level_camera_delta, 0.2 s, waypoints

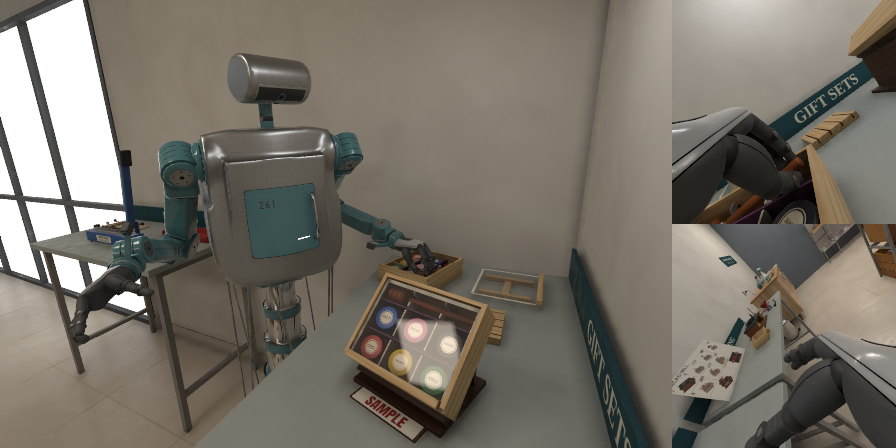R -415 291 558, 74 17 -65, -66 27 -70, 96, tips 15 -12 123, 21 106 124, 4 106 125. L 254 435 993, 30 80 -52, -63 58 53, 11, tips 16 -32 124, 21 -57 126, 5 -58 126. Base. Camera 499, -1 26 97, 100 5 0

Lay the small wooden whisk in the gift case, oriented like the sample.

R500500500 L500500500500500500502t500502500i501498500m500498500 B500500500
